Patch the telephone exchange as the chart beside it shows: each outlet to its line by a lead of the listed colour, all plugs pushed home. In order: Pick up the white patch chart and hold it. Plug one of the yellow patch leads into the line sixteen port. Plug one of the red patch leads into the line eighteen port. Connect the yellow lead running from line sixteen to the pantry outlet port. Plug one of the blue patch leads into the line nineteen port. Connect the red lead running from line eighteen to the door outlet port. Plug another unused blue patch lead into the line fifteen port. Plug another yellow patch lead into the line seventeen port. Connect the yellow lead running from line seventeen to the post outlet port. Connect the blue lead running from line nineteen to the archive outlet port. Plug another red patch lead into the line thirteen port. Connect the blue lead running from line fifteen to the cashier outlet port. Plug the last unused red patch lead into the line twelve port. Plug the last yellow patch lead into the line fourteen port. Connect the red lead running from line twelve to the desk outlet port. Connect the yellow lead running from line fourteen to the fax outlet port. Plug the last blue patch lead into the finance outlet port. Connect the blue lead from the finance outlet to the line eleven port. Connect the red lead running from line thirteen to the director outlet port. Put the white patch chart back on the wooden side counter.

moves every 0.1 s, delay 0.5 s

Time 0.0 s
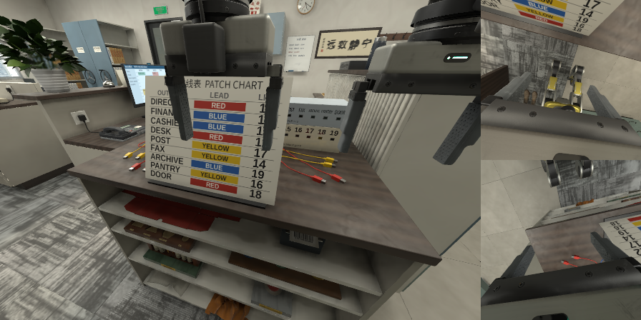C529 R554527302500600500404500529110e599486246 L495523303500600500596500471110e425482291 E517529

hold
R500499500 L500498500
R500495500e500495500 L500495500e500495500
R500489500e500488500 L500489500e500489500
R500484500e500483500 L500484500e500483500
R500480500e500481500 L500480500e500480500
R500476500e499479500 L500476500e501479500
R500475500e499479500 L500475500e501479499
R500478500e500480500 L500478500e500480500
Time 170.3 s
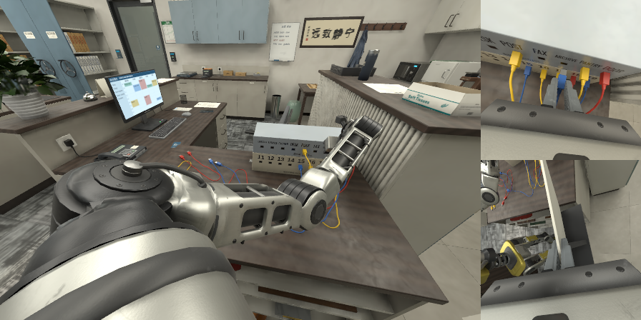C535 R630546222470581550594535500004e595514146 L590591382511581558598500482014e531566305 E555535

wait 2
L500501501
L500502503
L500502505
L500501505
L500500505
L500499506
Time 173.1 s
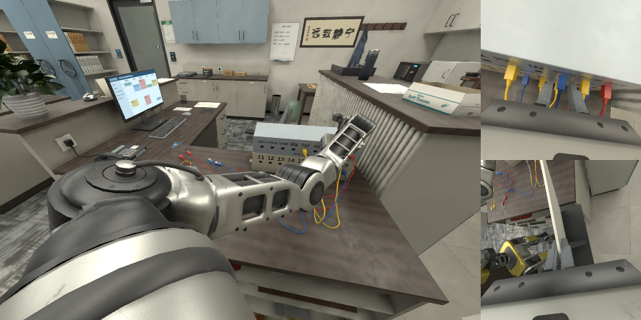C535 R630546222470582550594535500004e595514146 L590592389510581558598500482028e531560311 E555535

L492463481500497500500
L478470482500493500500
L465484486500488501500
L463496491500484501500
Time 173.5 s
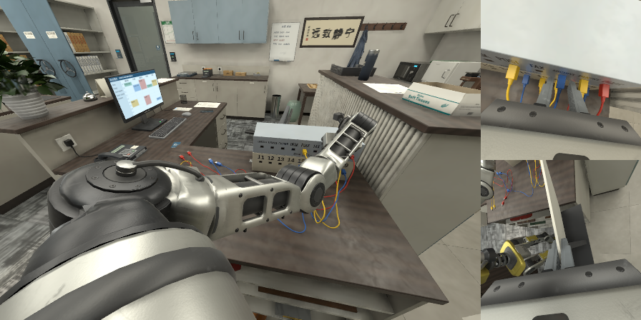C535 R630546222470582550594535500004e595514146 L591589388511581558598500482028e531561311 E555535

L465503495500481500500
L461508496500480500500
L455511495500480501500
L454511494500481501500
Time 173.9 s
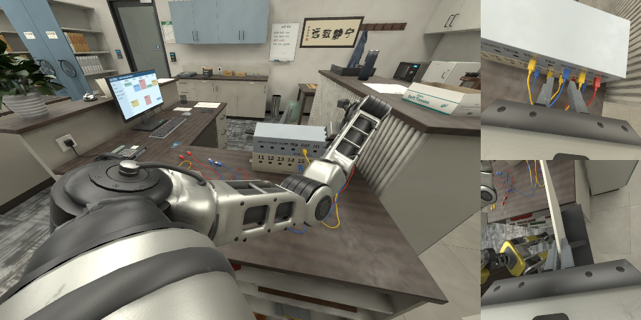C535 R630546223470581550594535500004e595514146 L584576381507581559599500489028e533563306 E555535

L455510493500481500500
L456510493500480500500
L457510492499480501500
L459509492499480501500
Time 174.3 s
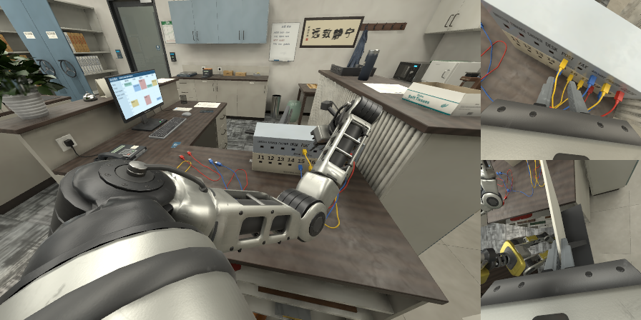C535 R630546222470581550594535500004e595514146 L567578378490580559599500517028e530570302 E555535

L460509491500481500500
L461509490500481500500e494510493
L461508490500481501500e499505490
L462509489500481501500e498505491
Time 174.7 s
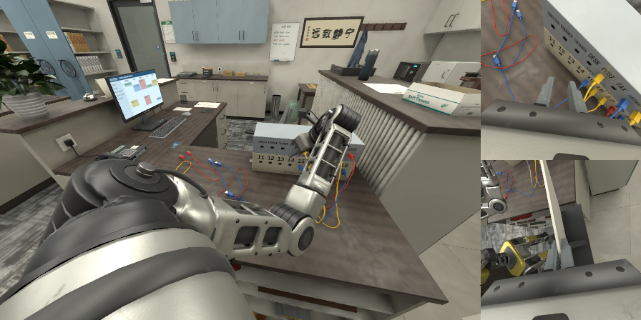C535 R630546222470581550594535500004e595514146 L548582375474581553590500545028e526579299 E555535

L463509489500481500500e499505492
L463509489500481500500e501503492
L463508488500481500500
L463509487500481501500e496505497
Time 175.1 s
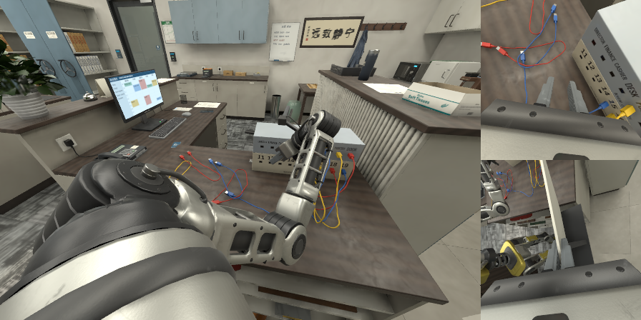C535 R630546222470582550594535500004e595514146 L530586371460581543573500568028e523584297 E555535

L462510487500481501500e499502495
L462510487500481500500e498502497
L462509487500481500500e499501499
L464509486500481500500e501499500
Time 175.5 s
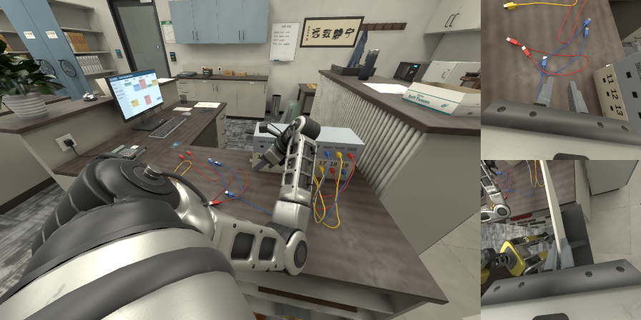C535 R630546222470582550594535500004e595514146 L514590366449581530550500586028e522586293 E555535

L469509487500481500500e500500501
L471513488500483500500e501499501
L472519490500486500500e500501499
L478530494500492501500e494508494
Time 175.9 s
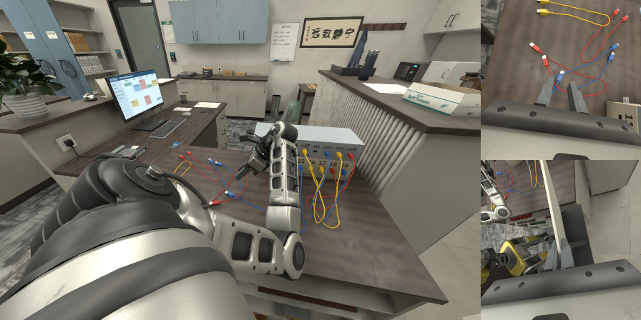C535 R630546223470581550594534500004e595514146 L497595360442581514523500597028e521588291 E555535

L484539498500497501500
L492533500
L497520500
L500510500
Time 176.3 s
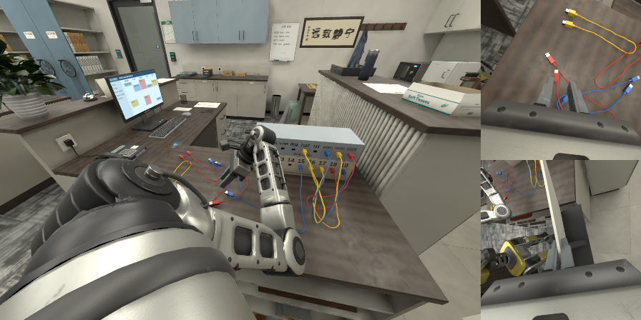C535 R630546222470581550594535500004e595514146 L483600354441581498496500600028e521587291 E555535

L500505500
L500502500
hold
hold
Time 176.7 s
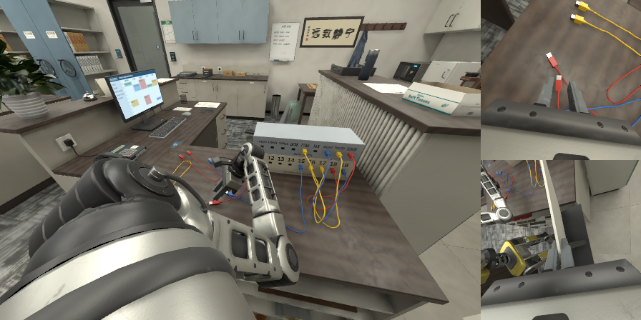C535 R630546222470582550594535500004e595514146 L477614353441580494490500600028e518591288 E555535

hold
hold
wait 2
L501504500500500500497
L501508500499500501497
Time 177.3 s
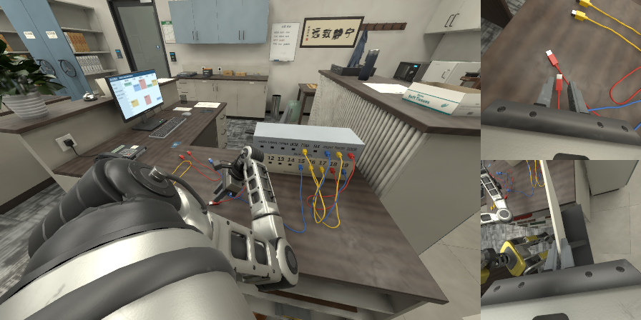C535 R630546223470581550594535500004e595514146 L477616353441580495491500600028e517592288 E555535

L501514500499501503500
L501517500500501503500
L501515500
L500510500
L500506500500501500500
L500503500500501500475
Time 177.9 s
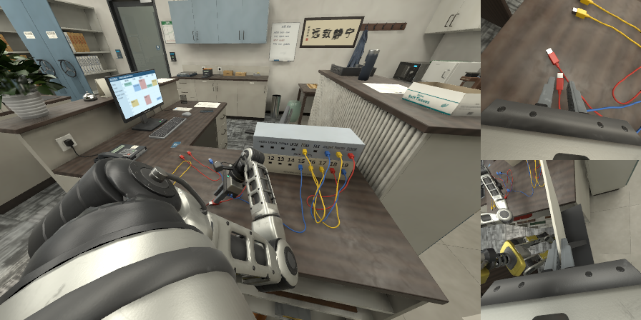C535 R630546222470581550594535500004e595514146 L477618353440579494491500600025e517592287 E555535

hold
hold
hold
L500499500
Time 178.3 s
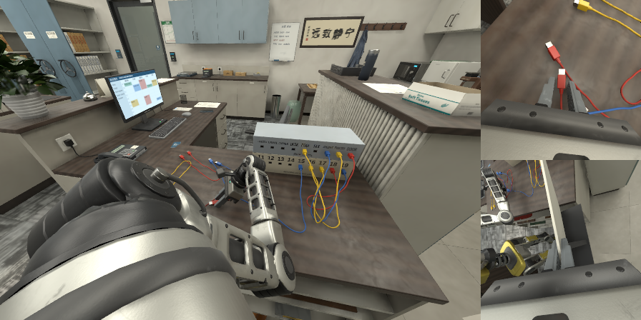C535 R630546222470581550594535500004e595514146 L478624353438578495492500600025e516593285 E555535

L500493499
L501485499
L507473501500502500500
L514465504500506500500
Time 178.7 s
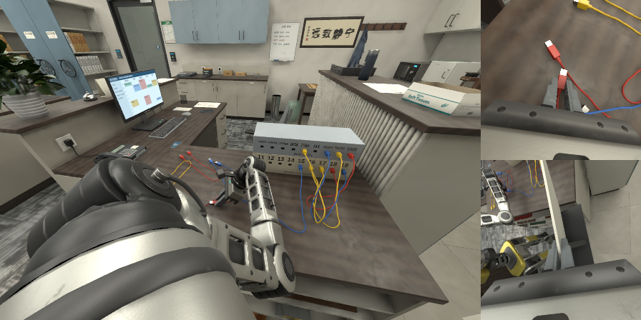C535 R630546222470581550594535500004e595514146 L478624353438578495492500600014e515594285 E555535

L520471511500515500500
L523483518500524500500
L525490521500529500500
L527494522500531499500e491508494
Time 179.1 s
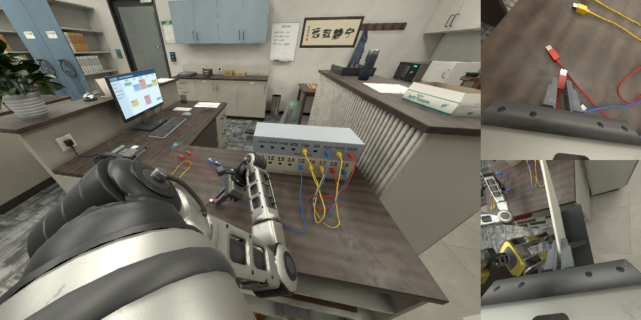C535 R630546222470581550594535500004e595514146 L479620353438578495493500600014e516593285 E555535

L531495522499532499500e483514499
L535495521499533499500e484512502
L539494520500533499500e486509504
L540494519500532499500e487507507
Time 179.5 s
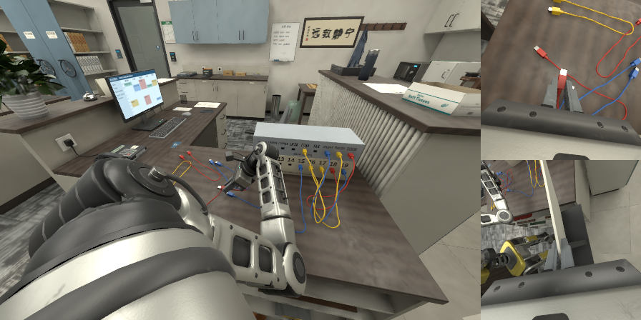C535 R630546222470581550594535500004e595514146 L488609359439578513520500598014e520590285 E555535

L541495518499532499500e493504507
L542495516499532499500
L543494514499532499500
L542494511499532499500
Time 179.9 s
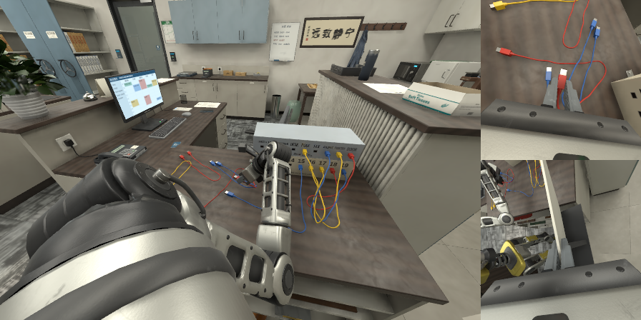C535 R630546222470582550594534500004e595514146 L503606368453579539565501576014e515594284 E555535

L538496509499532499500
L533498508499530499500
L530502510500522499500
L528508515500514500500
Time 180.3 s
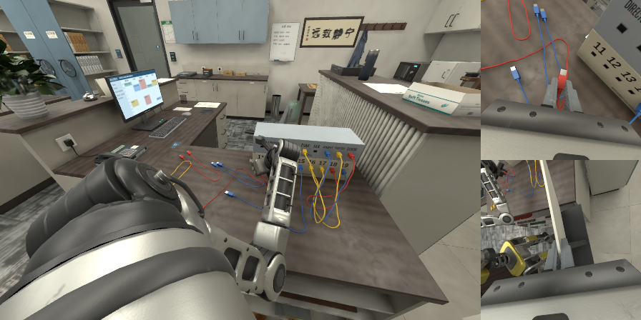C535 R630546222470581550594535500004e595514146 L521604376477580555593501537014e512596286 E555535

L520515520500507500500
L510520522
L504518518
L501512511
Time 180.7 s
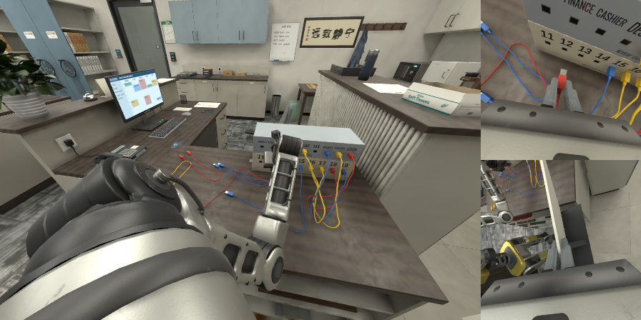C535 R630546222470581550594535500004e595514146 L537602380505581558600500492014e512596290 E555535

L499507506500500500500
L499504503
hold
hold
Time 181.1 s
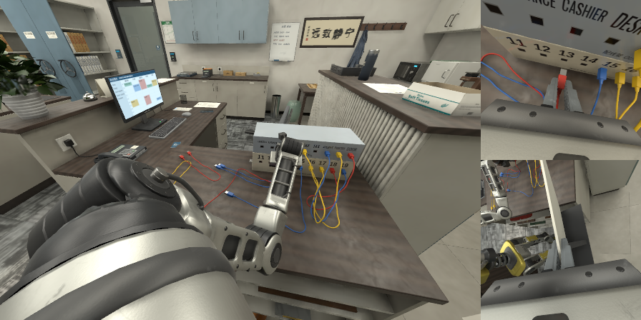C535 R630546222470582550594535500004e595514146 L545609388510581558598500482014e512594296 E555535

hold
hold
hold
hold
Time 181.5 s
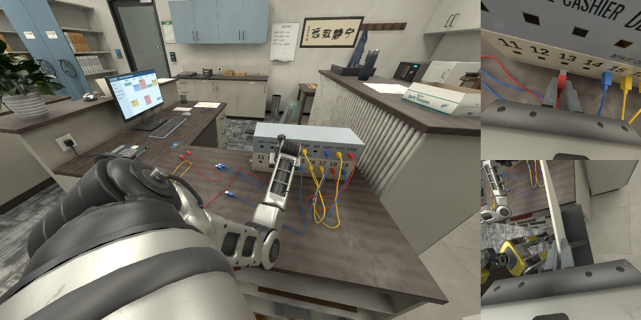C535 R630546222470581550594535500004e595514146 L545612391510581558598500482014e511593298 E555535

hold
L500500501
L500500503499500500500
L501499505
L501500506499500499500
L500500506
L500500506500500500500
L501500505
L501500505
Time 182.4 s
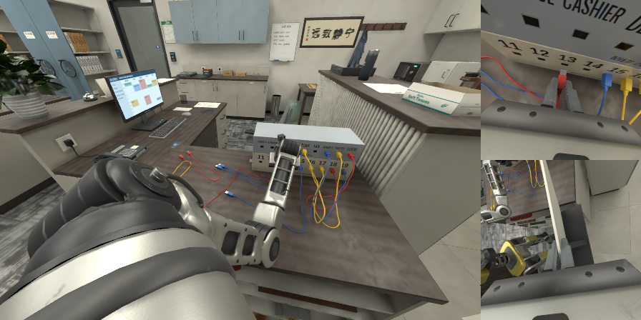C535 R630546222470581550594535500004e595514146 L546612392510581557598500482014e511593299 E555535

L501500507
L501500508
L501500508
L501500509
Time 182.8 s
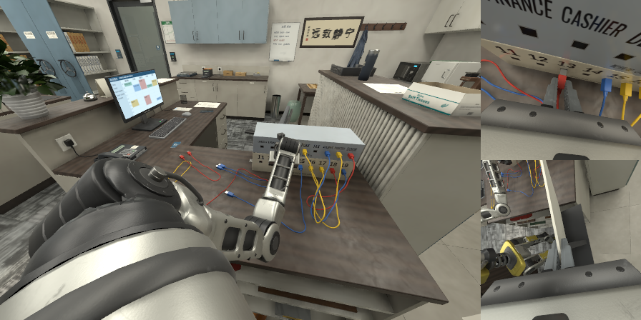C535 R630546222470581550594535500004e595514146 L546612394511582557598500482014e511592301 E555535

L501501510
L502501512
L501500510
hold
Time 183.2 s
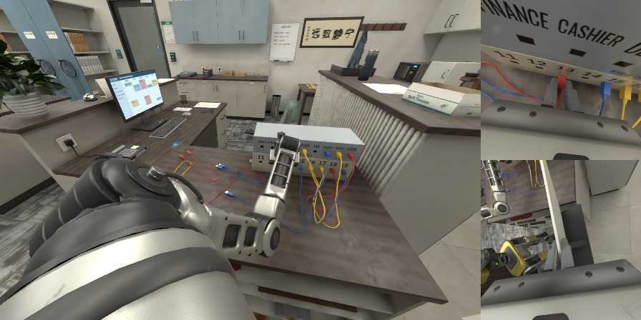C535 R630546223470581550594534500004e595514147 L546612396510582556598500482014e512591304 E555535

hold
L500501505
L500501502503500499514
L500501501
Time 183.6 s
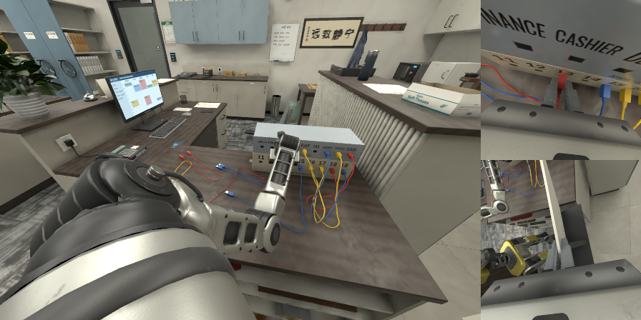C535 R630546223470581550594534500004e595514147 L547612398510583555598500482014e512590306 E555535

hold
hold
hold
Le494502504
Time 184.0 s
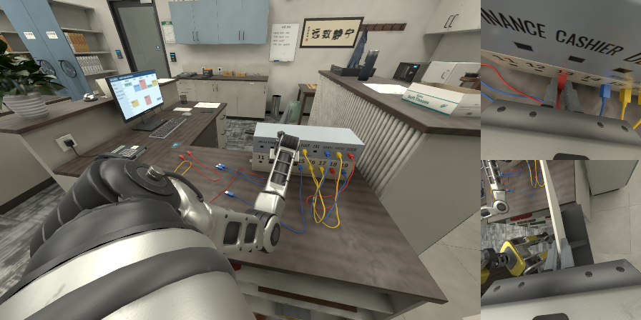C535 R630546223470581550594535500004e595514146 L547612397510583556598500482014e512590305 E555535

Le488504508
L499499500e487504509
L499495496e492503504
L499490491
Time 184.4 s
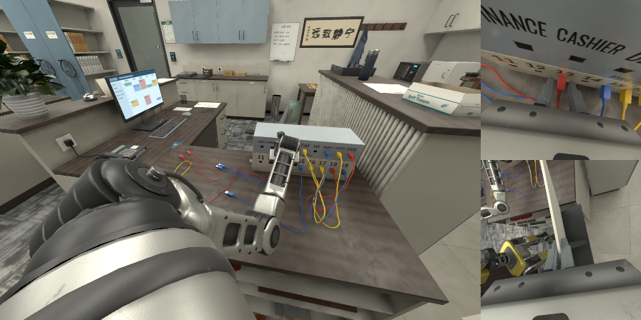C535 R630546222470581550594535500004e595514146 L547612397511582557598499482028e512590304 E555535

L498480482500499500500
L495471474500498500500
L484473472500491500500e509503481
L470481474501482500500
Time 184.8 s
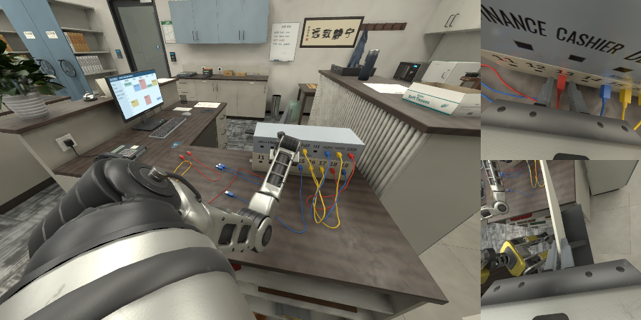C535 R630546223470582550594534500004e595514146 L547612397510582557598500482028e508592307 E555535

L462492479501475500500
L459501485501470501500
L455507487502467501500
L451509486502467501500
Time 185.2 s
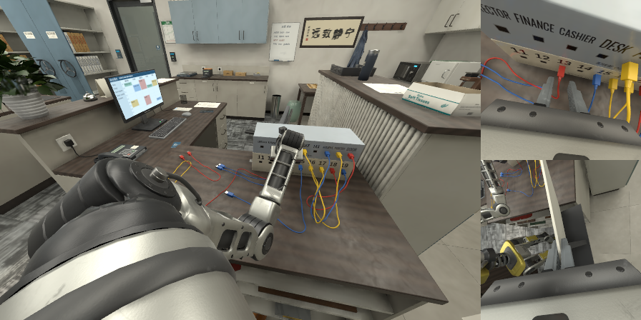C535 R630546223470581550594535500004e595514146 L545602388509581558599499485028e508593303 E555535

L450510483502468502500
L451510481502469502500
L455509480501469502500
L460509479501469502500
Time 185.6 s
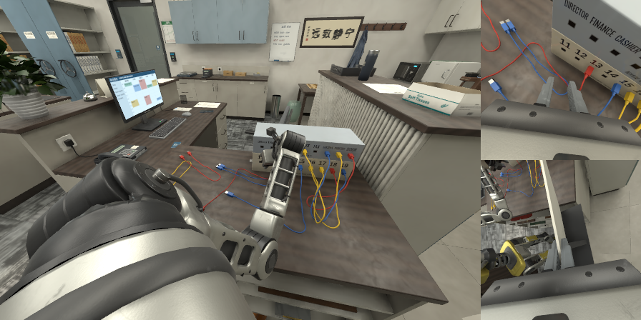C535 R630546222470581550594535500004e595514146 L528600380486580558597499524028e509596295 E555535

L465515481501475502500
L468522485500484501500
L478521491500492501500
L491516497
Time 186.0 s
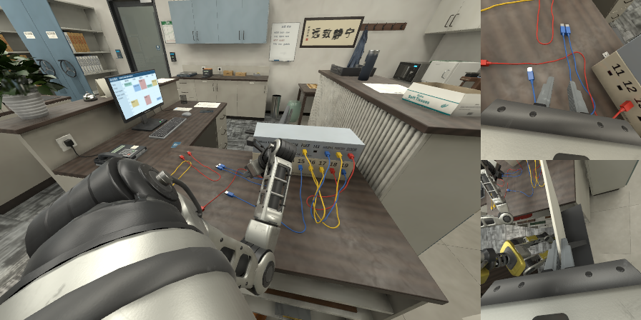C535 R630546222470581550594535500004e595514146 L507604372459578547575499567028e507599289 E555535

L498511500500500500500
L500506500
L500502500
hold
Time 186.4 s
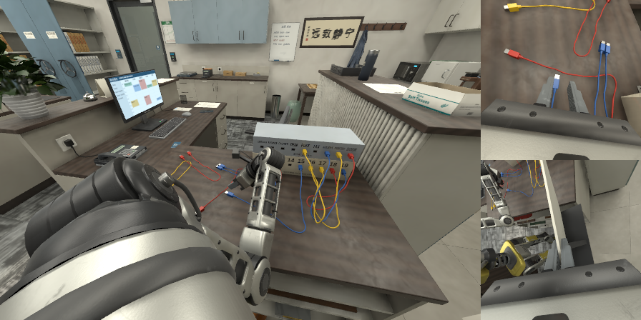C535 R630546222470581550594535500004e595514146 L492611365444577532550500587028e504601286 E555535

hold
hold
hold
hold
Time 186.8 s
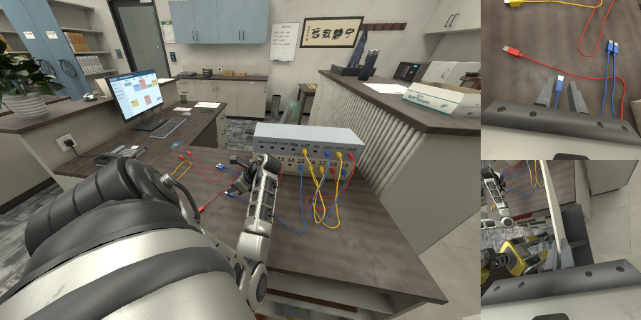C535 R630546222470581550594535500004e595514146 L491615364444576532549500587028e503602283 E555535

hold
L500504500500500500497
L501509500500500500497e495503499
L501515500e488506500
L501518500e485506501
L500516500e489504500
L500512500
L501507500
L500503500500501499475
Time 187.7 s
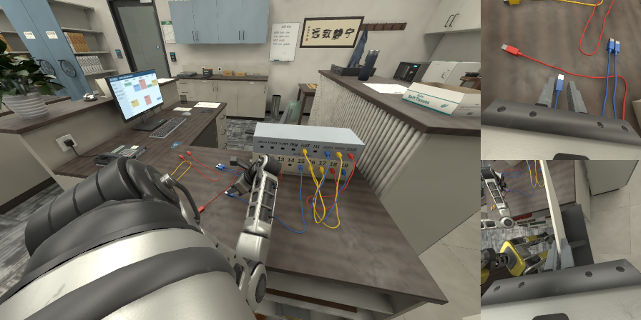C535 R630546222470581550594535500004e595514146 L491617364444576532549500587025e502602283 E555535

hold
hold
hold
hold
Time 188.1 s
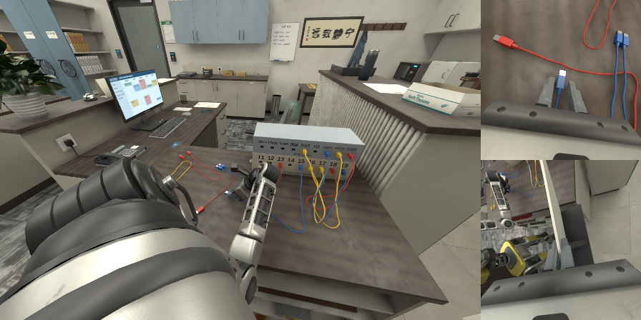C535 R630546223470582550594534500004e595514146 L491624364444576532549500587025e497604283 E555535

hold
L500499500
L500493500
L501484500
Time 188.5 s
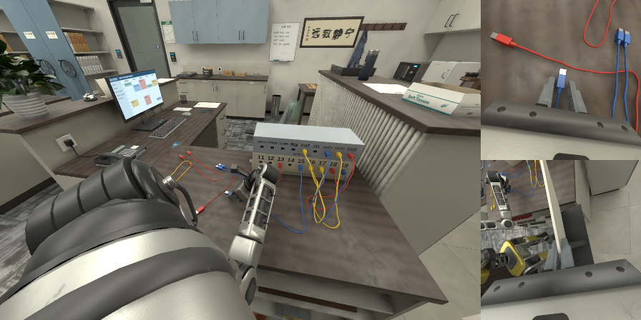C535 R630546223470581550594535500004e595514146 L492625364444577532550500587025e497604283 E555535

L505470501500502500500
L512461504500505501500e517491510
L521465510500514501500e520490506
L528474516500523501500
L534479519501529501500
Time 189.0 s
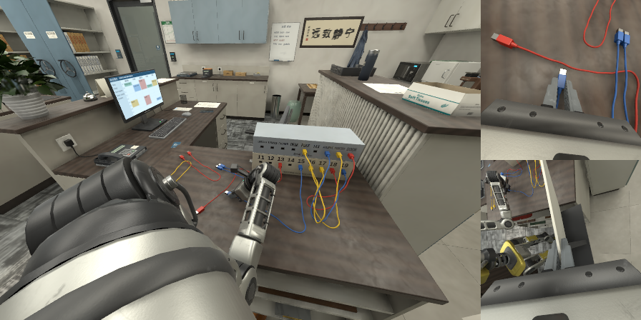C535 R630546222470581550594535500004e595514146 L492623364445577532550500587014e497604283 E555535

L538482520501532500500
L543482519501532500500
L546481517501532500500
L547480515501532500500
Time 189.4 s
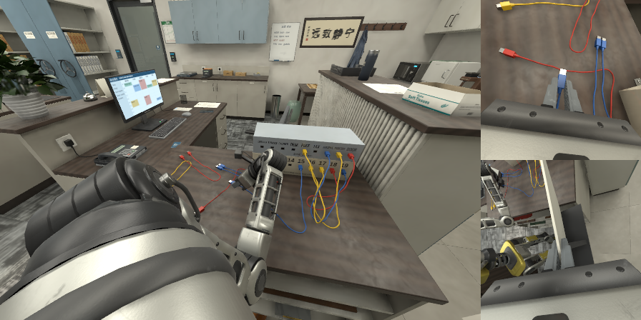C535 R630546223470581550594535500004e595514146 L497609366448577538559500581014e503601286 E555535

L547480513501531500500
L542484510501529500500
L536488510501527499500
L530492515500519499500
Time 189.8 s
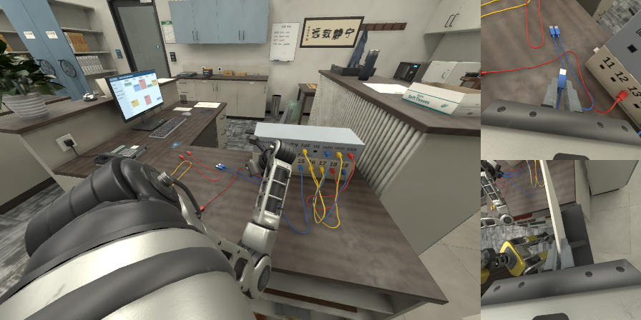C535 R630546222470581550594535500004e595514146 L514600375470576558589500546014e505600289 E555535

L524496521500509500500
L514500520
L505503515
L501503509
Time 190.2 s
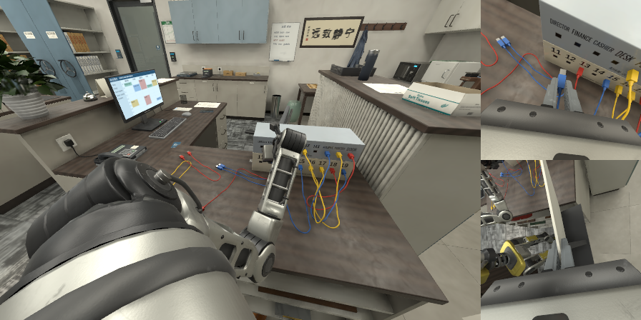C535 R630546222470581550594535500004e595514146 L534592381499575567600501500014e508597295 E555535

L500502504
L499501502
hold
hold
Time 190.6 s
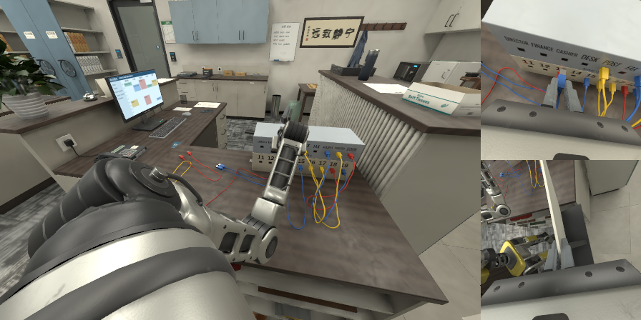C535 R630546222470581550594535500004e595514146 L545590388512575566598500482014e510592302 E555535

hold
hold
hold
hold
